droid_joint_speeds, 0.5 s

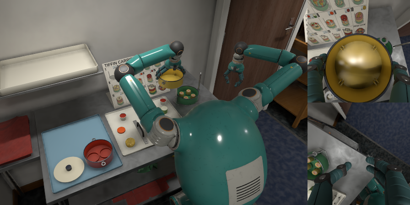R joints 102 114 -70 123 -70 89 -2, 370 -398 981, 0 0 -100, -81 -58 0, 34, tips 0 -26 145, 12 25 147, -12 26 147. L joints 129 42 -70 100 -90 91 -16, 500 -30 1067, 37 -8 -92, -21 -98 0, 126, tips 0 82 141, 12 -79 143, -12 -81 142. Torso joints 410. Base. Camera -517 538 1844, 69 -31 -65, -42 -91 -1

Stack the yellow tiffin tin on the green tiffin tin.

[0.00, 0.00, 0.00, 0.00, 0.00, 0.00, 0.00, 0.73, 0.000, 0.000, 0.000, 0.000, 0.000, 0.000, 0.000, 0.000, 0.000, -0.08, -0.59, 0.07, -1.28, 0.05, -0.29, -1.69, 0.00, 0.000, 0.000, 0.000, 0.000, 0.000, 0.000, 0.000, 0.000, 0.000, 0.000, 0.000, 0.000, 0.000]
